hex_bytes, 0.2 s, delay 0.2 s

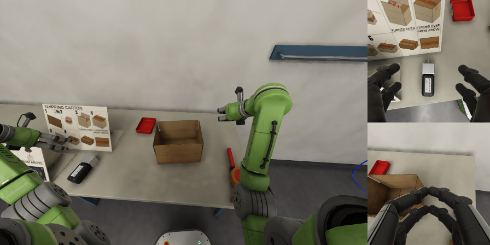R 187 377 435, -19 75 63, 98 12 15, 0, tips 18 -6 146, 18 6 147, -18 6 146, -18 -7 146. L -577 448 337, 10 88 46, 97 0 -22, 99, tips 18 58 147, 18 -57 147, -18 -57 146, -18 58 147. Base. Head -3 44. Camera 719, 0 70 72, 100 0 0

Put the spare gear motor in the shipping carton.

800800800800800800FFB8007ED80080080080080080E7F88008008007BE7FD87F80080080036D800800800800800800800800800800800800800800800800800
